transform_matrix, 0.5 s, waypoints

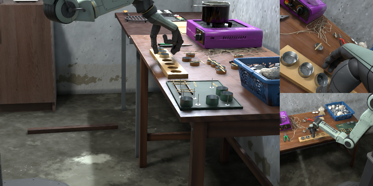R 611 236 49, 0 0 -100, 100 -6 0, 52, tips 19 21 149, 31 92 151, 8 91 150, -13 48 79. Camera 128 -1586 480, 19 93 -31, 98 -20 1
matrix: 0.064 0.998 -0.003 0.611 0.998 -0.064 0.003 0.236 0.003 -0.003 -1.000 0.049; gripper: 0.052; thumb: 0.019 0.021 0.149; index: 0.031 0.092 0.151; middle: 0.008 0.091 0.150; ring: -0.013 0.048 0.079

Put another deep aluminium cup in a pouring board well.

matrix: 0.064 0.998 -0.004 0.619 0.998 -0.064 0.003 0.173 0.003 -0.004 -1.000 0.069; thumb: 0.019 0.020 0.149; index: 0.031 0.091 0.151
